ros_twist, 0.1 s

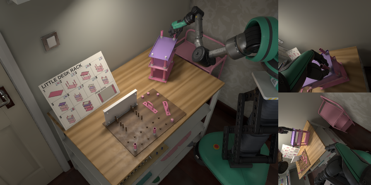R 306 -51 255, -49 86 -13, 64 26 -72, 96, tips 15 -12 123, 21 106 124, 4 106 125, -13 107 122, -28 104 102. L 504 491 240, -1 9 -100, -22 -97 -9, 7, tips 15 -36 124, 24 -57 125, 6 -58 125, -10 -43 56, -22 -42 51. Base. Camera -848 728 1152, 68 0 -74, 0 -100 -1

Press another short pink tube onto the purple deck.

right_twist: {linear: {x: 0.000, y: 0.000, z: 0.000}, angular: {x: 0.00, y: 0.00, z: 0.00}}
right_gripper: {position: 0.096}
right_thumb: {thumb_x: 0.000, thumb_y: 0.000, thumb_z: 0.000}
right_index: {index_x: 0.000, index_y: 0.000, index_z: 0.000}
right_middle: {middle_x: 0.000, middle_y: 0.000, middle_z: 0.000}
right_ring: {ring_x: 0.000, ring_y: 0.000, ring_z: 0.000}
right_little: {little_x: 0.000, little_y: 0.000, little_z: 0.000}
left_twist: {linear: {x: 0.002, y: 0.000, z: -0.045}, angular: {x: 0.00, y: 0.00, z: 0.00}}
left_gripper: {position: 0.000}
left_thumb: {thumb_x: 0.000, thumb_y: 0.000, thumb_z: 0.000}
left_index: {index_x: 0.000, index_y: 0.000, index_z: 0.000}
left_middle: {middle_x: 0.000, middle_y: 0.000, middle_z: 0.000}
left_ring: {ring_x: 0.000, ring_y: 0.000, ring_z: 0.000}
left_little: {little_x: 0.000, little_y: 0.000, little_z: 0.000}
cmd_vel: {linear: {x: 0.000, y: 0.000}, angular: {z: 0.00}}
